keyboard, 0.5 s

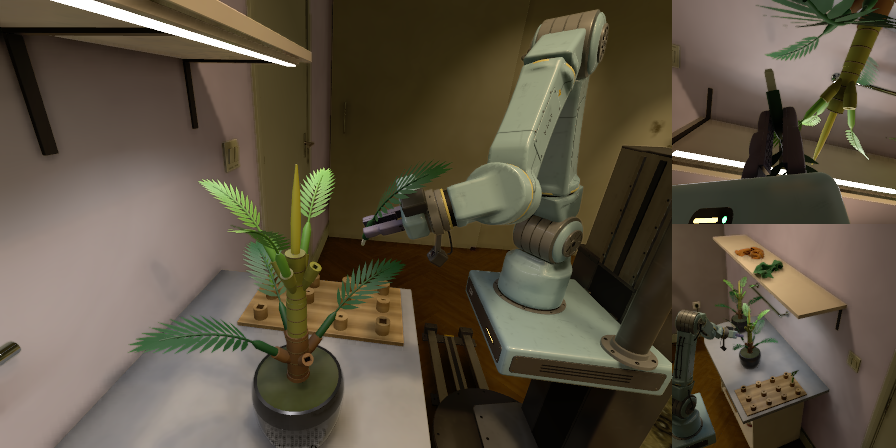R 63 201 466, -90 38 20, -1 44 -90, 11. Base. Camera 1313, 1 38 92, 100 -3 0

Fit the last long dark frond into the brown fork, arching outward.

> d2 f31 s101 k3 e16 j17 x11
